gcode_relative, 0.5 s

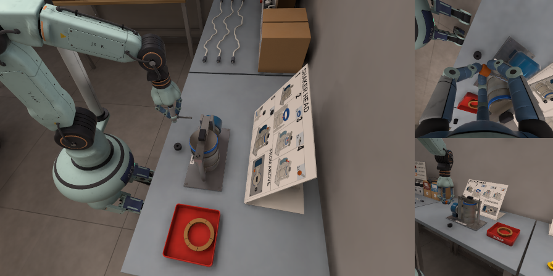R 300 66 165, 0 1 -100, 100 -9 0, 16, tips 0 -14 147, 16 6 149, -16 5 149. Camera 506 -439 731, -11 58 -81, 99 6 -9

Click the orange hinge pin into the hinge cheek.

G91 G1 X22.5 Y-12.7 Z9.8 A0.0 B-0.2 C-0.6 S1.2
